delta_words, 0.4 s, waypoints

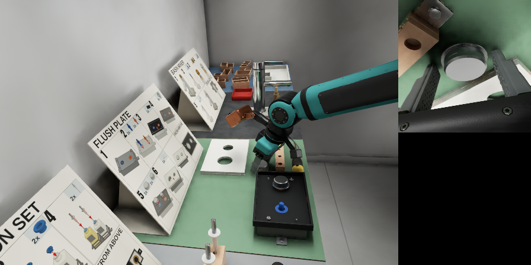R 143 534 789, -29 92 27, -69 0 -73, 66. Camera 552, -5 45 89, 99 10 0

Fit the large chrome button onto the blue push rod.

R right 0 tipaway 0 close 27
